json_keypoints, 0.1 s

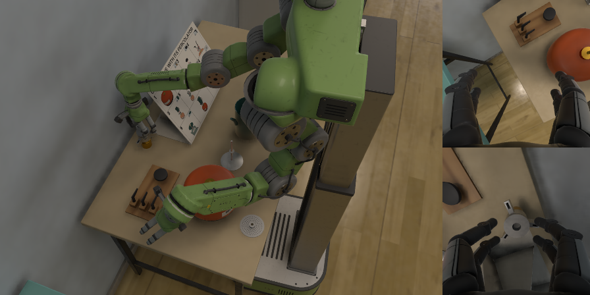R 609 -68 113, 0 0 -100, 87 -50 0, 62, tips 18 -39 146, 18 39 146, -18 39 146, -18 -39 146. L 341 338 257, 33 -14 -93, -59 -80 -9, 126, tips 18 74 147, 18 -74 147, -18 -74 147, -18 74 147. Base. Camera 29 771 1382, 17 -54 -83, -97 -26 -3
{"right": {"points": [608.3, -68.0, 233.4, 573.1, -48.1, 113.2, 644.3, -88.6, 113.6], "thumb": [18.4, -39.2, 146.3], "index": [18.4, 38.7, 146.3], "middle": [-18.4, 38.7, 146.3], "ring": [-18.4, -38.6, 146.3]}, "left": {"points": [301.1, 354.7, 368.6, 298.0, 279.4, 250.1, 384.5, 396.3, 263.5], "thumb": [18.4, 74.0, 146.6], "index": [18.4, -74.1, 146.5], "middle": [-18.4, -74.1, 146.5], "ring": [-18.4, 74.1, 146.5]}, "base": [0.0, 0.0, 0.000]}

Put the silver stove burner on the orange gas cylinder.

{"right": {"points": [608.4, -68.0, 229.7, 573.2, -48.0, 109.5, 644.7, -88.7, 109.9], "thumb": [18.4, -39.6, 146.3], "index": [18.4, 39.0, 146.2], "middle": [-18.4, 39.0, 146.2], "ring": [-18.4, -38.9, 146.3]}, "left": {"points": [301.6, 354.5, 364.8, 298.5, 279.2, 246.2, 385.1, 396.1, 259.8]}, "base": [-0.2, -0.1, 0.000]}
